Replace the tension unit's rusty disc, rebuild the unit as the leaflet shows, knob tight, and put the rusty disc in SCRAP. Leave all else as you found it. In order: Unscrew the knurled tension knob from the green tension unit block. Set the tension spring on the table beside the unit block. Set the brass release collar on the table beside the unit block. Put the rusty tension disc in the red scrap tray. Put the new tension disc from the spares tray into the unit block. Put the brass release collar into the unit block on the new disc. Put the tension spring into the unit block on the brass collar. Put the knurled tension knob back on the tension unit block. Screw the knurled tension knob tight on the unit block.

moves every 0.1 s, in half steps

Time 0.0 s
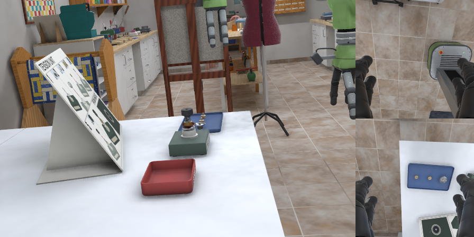C514 R527530603500600500497500400126t518426647i518574647m482574647r482426647e594485639 L598570524500600500502500600126t518574647i518426647m482426647r482574647e653535571

R504498504 L502498502
R504492504 L502492502
R502478502e498480500 L502478502e498482498
R502462502e498464498 L502462502e498466498
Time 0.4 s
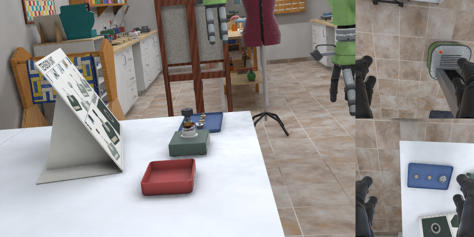C514 R527527603500600500497500400126t518426647i518574647m482574647r482426647e593483639 L597567524500600500502500600126t518574647i518426647m482426647r482574647e652533571

R504452504e498454500 L502452502e498456498
R504452504e498454500 L504452504e498454498
R504456504e498456500 L504454504e498456500
R504464504e498464500 L502464502e498464498
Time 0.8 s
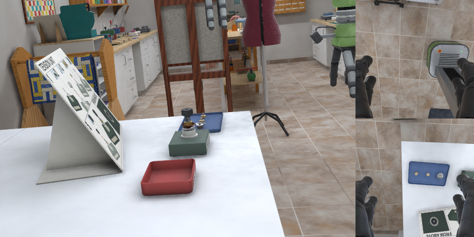C514 R527518603500600500498500400126t518426647i518574647m482574647r482426647e593473639 L598558524500600500502500600126t518574647i518426647m482426647r482574647e653523571

R504480502e500478500 L500480502e498480500
Re500492500 Le500494500
hold
R502498504
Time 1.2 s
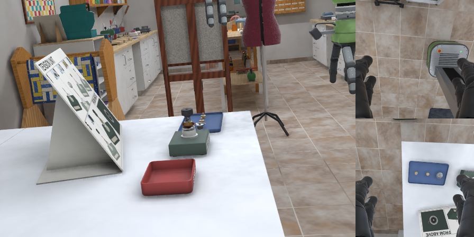C514 R527516603500600500498500400126t518426647i518574647m482574647r482426647e594471639 L597556524500600500502500600126t518574647i518426647m482426647r482574647e653521571

hold
hold
hold
hold
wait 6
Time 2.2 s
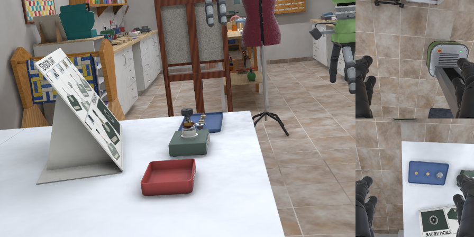C514 R527516603500600500498500400126t518426647i518574647m482574647r482426647e594470639 L597556524500600500502500600126t518574647i518426647m482426647r482574647e653521571

R503506516t500501500i500499500m500499500r500501500 L500498504500516500500t500499500i500501500m500501500r500499500
R500514532t500507500i500494500m500494500r500506500 L498498504500532500500t500493500i500507500m500507500r500493500
R498524554t500512500i500488500m500488500r500512500 L495498508500538500500t500488500i500512500m500512500r500488500
R495532573t500511500i500489500m500489500r500511500 L493498511500538500500t500489500i500511500m500511500r500489500
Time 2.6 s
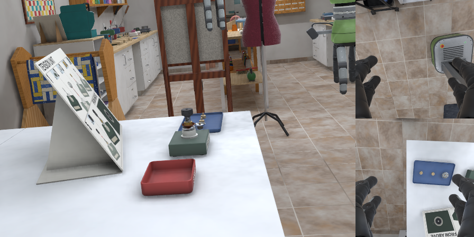C514 R527519609500600500498500400117t518434647i518567647m482567647r482433647e594474643 L597556525500600500522500598117t518567647i518433647m482433647r482567647e652520571

R496538584t500508499i500490499m500490499r500510499 L491498511500538502500t500491500i500511500m500511500r500489500
R496540590t500506500i500489500m500489500r500511500 L489498513500538502500t500494500i500511500m500511500r500489500
R498542592t500505500i500489500m500489500r500511500 L487498515498538500500t500496500i500511500m500511500r500489500
R500540592t500506500i500488500m500488500r500512500 L487498515498538500500t500495500i500511500m500511500r500489500
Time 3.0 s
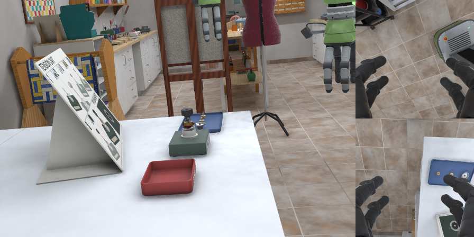C514 R525529631500600500498500400091t518444647i518551647m482551647r482449647e596484653 L593556528500600500552500585091t518556647i518449647m482449647r482551647e652519572

R502540594t500507499i500489496m500489496r500511496 L483498515500538500500t500493500i500511500m500511500r500489500
R504540594t500508500i500488492m500488492r500511492 L481498517500538500500t500492500i500511500m500511500r500489500
R506538594t500508500i500487485m500487485r500513485 L479498519500536502500t500491500i500511500m500511500r500489500
R510536596t500509497i500488488m500488488r500512488 L479498521500536502500t500491500i500512500m500512500r500488500
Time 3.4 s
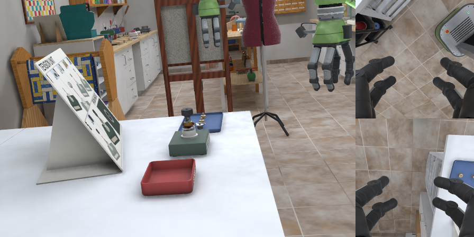C514 R525538651500600500498500400063t518454646i518534635m482534635r482466635e599492664 L588556531500600500574500567068t518546647i518462647m482462647r482538647e650518571

R514534595t500509492i500490492m500490492r500511492 L478498524500538500500t500491500i500512500m500512500r500488500
R516534595t500509489i500490497m500490497r500510497e517522543 L478496524500538500500t500492500i500512500m500512500r500488500
R520532593t500512488i500493499m500493499r500506499e519520541 L478498524500538500500t500489500i500507500m500507500r500493500
R526530592t500510492i500495500m500495500r500505500e523522541 L478498524500538502500t500488500i500506500m500506500r500494500
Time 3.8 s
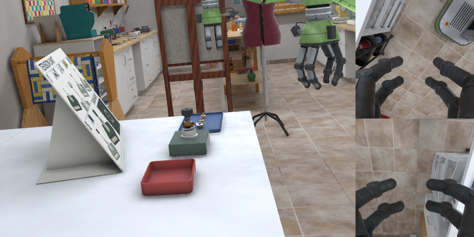C514 R529545672500600500498500400038t518469633i518523630m482523630r482476631e604498674 L583556537501600500591499543043t518533647i518474647m482474647r482526647e648516571

R534528592t500508495i500495500m500495500r500505500e529522538 L480498523500536502500t500487500i500504500m500504500r500496500e486506499
R540526590t500507498r500505500e532520536 L480498523500538500500t500496499i500507498m500507498r500493498e482512497
R544526587t500506500i500497500m500497500 L480498523500538500500t500487495i500522492m500522492r500478492
R548526585 L478498524500538502500t500497499i500503499m500503499r500497499
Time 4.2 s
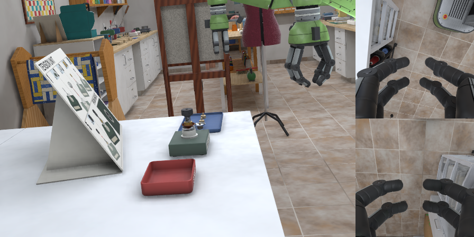C514 R537552692500600500498500400025t518477631i518519630m482519630r482481630e612504682 L578556542500600500599500515016t518520644i518488643m482488643r482512643e645517571

R552528583t500504500 L478498526500538502500t500490498i500510497m500510497r500490497
R554526583t500500499i500498499m500498499r500502499 L480498523500536500500t500503503i500489504m500489504r500511504
R556526580t500504497i500492496m500492496r500508496 L480498525502536500500t500503502
R555526578t500501500i500499500m500499500r500501500 L482498525502538500500i500490503m500490503r500510503
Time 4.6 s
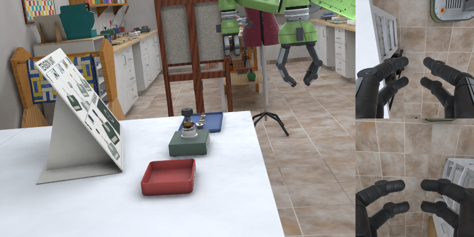C514 R549558710500600499498499400018t518481629i518515628m482515628r482486628e621509688 L572556547500600500599500486024t518521647i518481646m482481646r482519646e642516571

R553522573t500502501i500502501m500502501r500497501 L482498525500538502500
R548520565i500504502m500504502 L480498525500538502500
R537516548 L482500525500538500500
R526510530r500499501 L482500525500538500500
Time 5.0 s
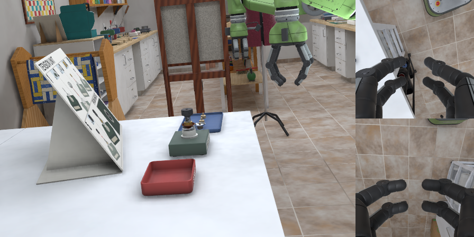C514 R558562722500600500498500400020t518482631i518518630m482518630r482482630e628512692 L568556553501600500591499458027t518522647i518478647m482478647r482522647e640515572

R513504515 L482500525500536502500
L482498525500538502500
L484498525500538500500
L484498527500538500500
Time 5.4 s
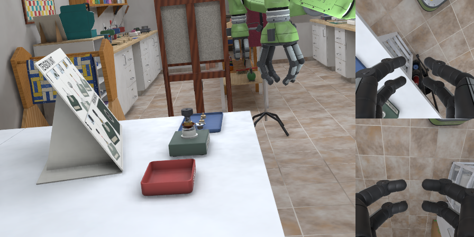C514 R559562724500600500498500400020t518482630i518518630m482518630r482481631e628512692 L563556559500600500575499434027t518522647i518478647m482478647r482522647e637513573

Re498498500 L486498529502536500500e484508505
L486498527502536500500
L486498527500538502500
L486498529500538502500
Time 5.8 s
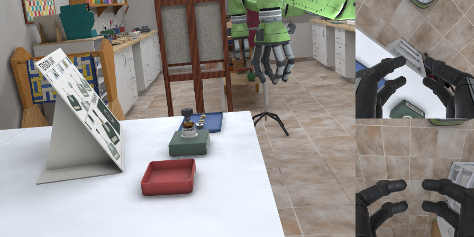C514 R559562724500600500498500400020t518482630i518518630m482518630r482481631e628512692 L560555564500600500556500417027t518522647i518478647m482478647r482522647e634514574

L486500529500538500500
L486498529500538500500
L488498529500538500500
L490498529502538502500
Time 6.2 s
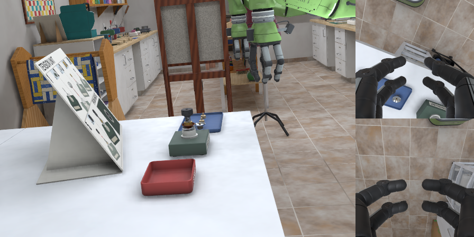C514 R559562724500600500498500400020t518482630i518518630m482518630r482481631e628512692 L556555572500600500526499403027t518522647i518478647m482478647r482522647e631512576

L488498529502536502500
R504498500 L490500529500536500500
L490498531500538500500
L492498531500538500500
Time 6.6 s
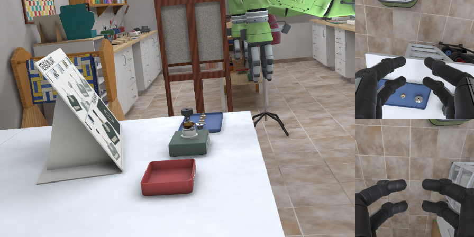C514 R559562724500600500498500400020t518482630i518518630m482518630r482481631e629512692 L553555579501600500497500400027t518522647i518478647m482478647r482522647e629511578

L492498531500538502500
L494498528500536502500
L497498518502520500500
L500498506502506500500
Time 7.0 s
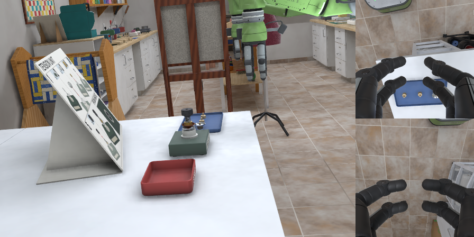C514 R559562724500600500498500400020t518482630i518518630m482518630r482481631e629512692 L552555584500600500477500403027t518522647i518478647m482478647r482522647e627510580

hold
hold
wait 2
R504498498 L504498498
hold
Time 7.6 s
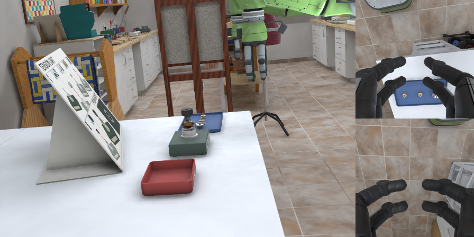C514 R559562724500600500497500400020t518482630i518518630m482518630r482481631e629512692 L552555583500600500477500403027t518522647i518478647m482478647r482522647e627510580

L504498498
hold
hold
R502498500 L499500512500516500500
L498500526500532500500
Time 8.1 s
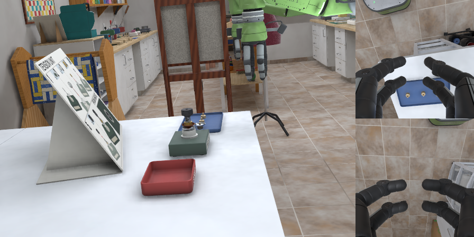C514 R559562724500600500498500400020t518482630i518518630m482518630r482481631e629512692 L552555585500600500469500405027t518522647i518478647m482478647r482522647e627509580

L496498532500538500500
L496498532500538500500
L498498532500538502500
L500498532500538502500
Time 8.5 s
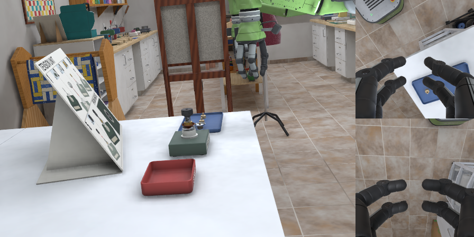C514 R559562724500600500498500400020t518482630i518518630m482518630r482481631e629512692 L551555593500600500443500418027t518522647i518478647m482478647r482522647e626508582

L500498532500538500500
L500498532500538500500
L502500532502538500500
L502498532502538500500
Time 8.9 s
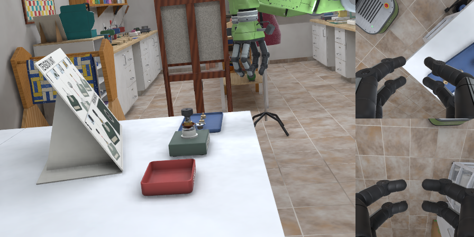C514 R559562724500600500498500400020t518482630i518518630m482518630r482481631e629512692 L550555600501600500422500438027t518522647i518478647m482478647r482522647e625507585

L502498532500536500500
L502498532500538502500
L504498532500538502500
L504498532502538500500
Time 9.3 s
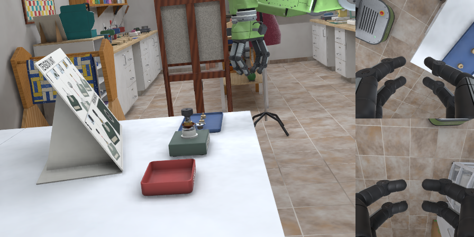C514 R559562724500600500498500400020t518482630i518518630m482518630r482481631e629512692 L550555608500600500407500463027t518522647i518478647m482478647r482522647e624506588

L504498532502538500500
L504500532500538500500
L504498532500536500500
L504498532500536500500
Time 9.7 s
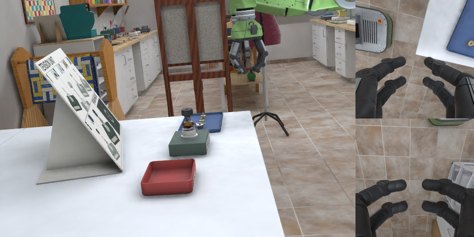C514 R559562724500600500498500400020t518482630i518518630m482518630r482481631e629512692 L551555614501600500401501488027t518522647i518478647m482478647r482522647e623504590

L506498530502538502500
L506498532502538502500
L506498532500538500500
L506498532500538500500
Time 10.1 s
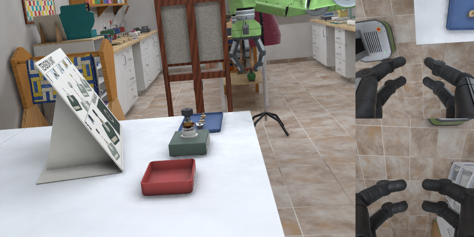C514 R559562724500600500498500400020t518482630i518518630m482518630r482481631e629512692 L552555622500600500402500521027t518522647i518478647m482478647r482522647e623503593

R502498498 L506500530500536500500
L506500532500538500500
L506498530502538500500
L508496532502538500500
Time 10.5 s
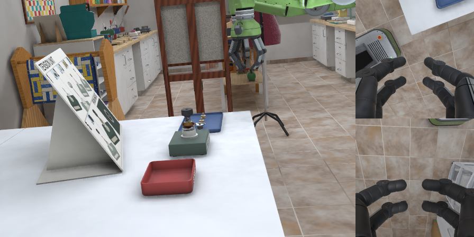C514 R559562724500600500498500400020t518482630i518518630m482518630r482481631e629512692 L552555630501600500412501548027t518522647i518478647m482478647r482522647e622501596

L508498530500538502500
L508498530500536502500
L508498530502536500500
L508498532502538500500
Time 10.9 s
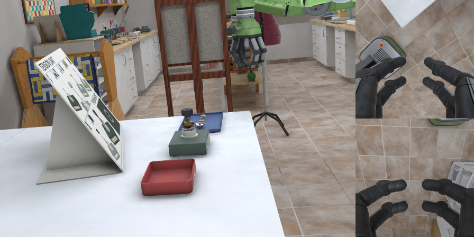C514 R559562724500600500498500400020t518482630i518518630m482518630r482481631e629512692 L554555637500600500429500571027t518522647i518478647m482478647r482522647e621500599

L508498532500538500500
L508500530500538500500
L508498530502538500500
L508498530502536500500
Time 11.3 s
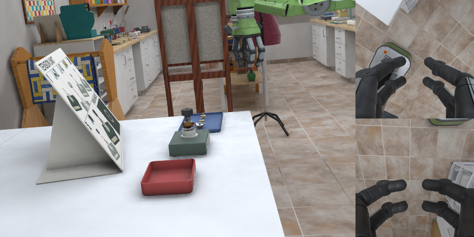C514 R559562724500600500498500400020t518482630i518518630m482518630r482481631e629512692 L555555644501600500453500588027t518522647i518478647m482478647r482522647e620498603

L508498530500536502500
L508498530500538502500
L510498527502538500500
L508498526502538500500
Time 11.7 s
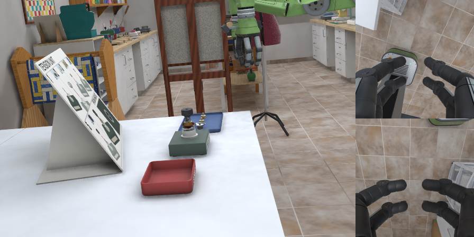C514 R559562724500600500498500400020t518482630i518518630m482518630r482481631e629512692 L556555651500600500480500598027t518522647i518478647m482478647r482522647e620497606

L505498522500538500500
L505498520500538500500
L507498518502536500500
L507498516502536500500
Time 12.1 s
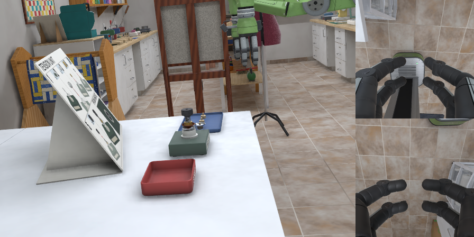C514 R559562724500600500498500400020t518482630i518518630m482518630r482481631e629512692 L557555656501600500509500600027t518522647i518478647m482478647r482522647e619495609

L507498512500538500500
L505498510500538502500
L502498506500538502500
L502498504502534500500
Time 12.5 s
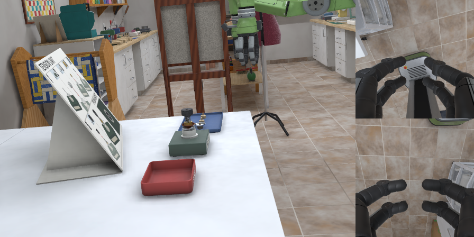C514 R559562724500600500498500400020t518482630i518518630m482518630r482481631e629512692 L557555658500600499537501593027t518522647i518478647m482478647r482522647e619493611

L502498502502522500500
hold
hold
hold
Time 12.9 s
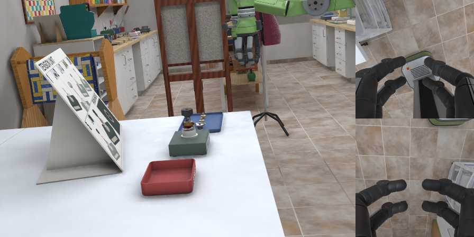C514 R559562724500600500498500400020t518482630i518518630m482518630r482481631e629512692 L557555659500600500543500590027t518522647i518478647m482478647r482522647e619493611

B501503500
B503509499
B506517498
B508524498
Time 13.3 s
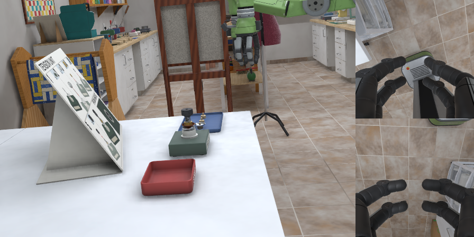C514 R558562720500600500497500400020t518482630i518518630m482518630r482481631e628512688 L556555655500600500543500590027t518522647i518478647m482478647r482522647e617493607

B510530497
B513535496
B515541496
B516546496
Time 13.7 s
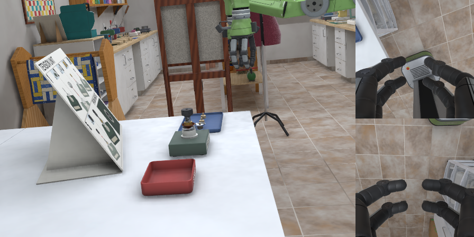C514 R552562704500600500496500400020t518482630i518518630m482518630r482481631e622512674 L550555639500600500544500590027t518522647i518478647m482478647r482522647e611493593

B517551495
B519555494
B521559494
B522562494
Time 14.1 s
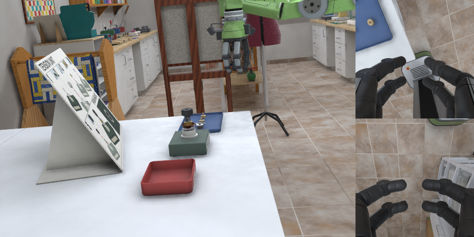C514 R545562682500600500494500400020t518482630i518518630m482518630r482481631e614512651 L541555617500600500546500589027t518522647i518478647m482478647r482522647e602493570

B522564494
B523566494
B524567493
B524567493
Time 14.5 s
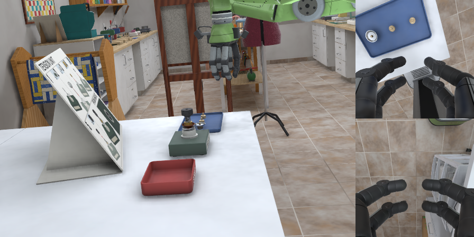C514 R535562656500600500492500400020t518482630i518518630m482518630r482481631e604512624 L529555591500600500547500588027t518522647i518478647m482478647r482522647e590493543

B523567493
B523566494
B523565494
B522562494
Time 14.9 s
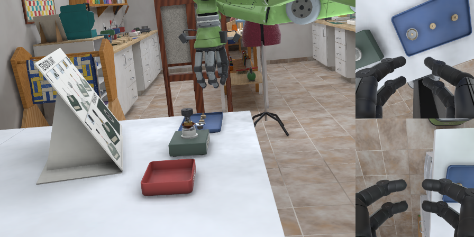C514 R524562630500600500490500400020t518482630i518518630m482518630r482481631e593512597 L518555565500600500549500587027t518522647i518478647m482478647r482522647e577493516

B520559494
B519555494
B518551495
B516545496
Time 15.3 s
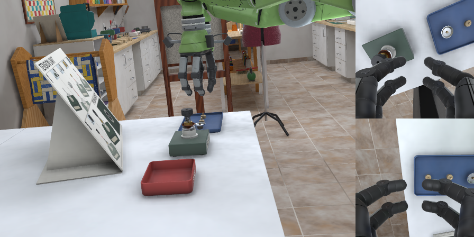C514 R515562609500600500489500401020t518482630i518518630m482518630r482481631e583512574 L508555544500600500551500586027t518522647i518478647m482478647r482522647e566493494

B514540496
B513535496
B510529497
B508523498
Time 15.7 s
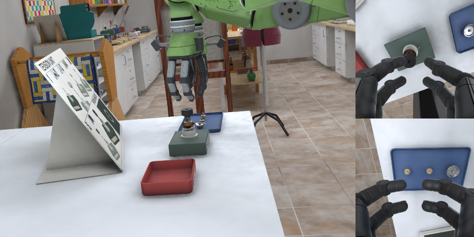C514 R509562596500600500488500401020t518482630i518518630m482518630r482481631e576512559 L501555531500600500552500586027t518522647i518478647m482478647r482522647e558493479

B506517498
B503510499
hold
hold
